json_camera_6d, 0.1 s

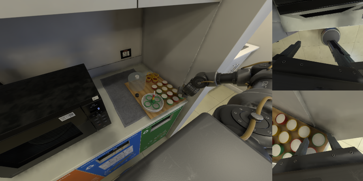R 382 24 810, 20 16 97, 94 24 -24, 62. L -439 188 194, 0 69 72, 98 -15 14, 110. Base. Head -32 46. Camera 1583, 0 -69 -72
{"right": {"position": [0.382, 0.024, 0.810], "rotation": [0.273, -0.956, 0.106, 0.941, 0.243, -0.237], "gripper": 0.062}, "left": {"position": [-0.439, 0.188, 0.194], "rotation": [-0.205, -0.704, 0.680, 0.979, -0.150, 0.140], "gripper": 0.110}, "base": [0.000, 0.000, 0.000], "head": [-0.557, 0.803]}

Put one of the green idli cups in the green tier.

{"right": {"position": [0.382, 0.026, 0.812], "rotation": [0.273, -0.956, 0.106, 0.941, 0.242, -0.237], "gripper": 0.062}, "left": {"position": [-0.439, 0.188, 0.194], "rotation": [-0.205, -0.704, 0.680, 0.979, -0.150, 0.140], "gripper": 0.110}, "base": [0.000, 0.000, 0.000], "head": [-0.557, 0.803]}
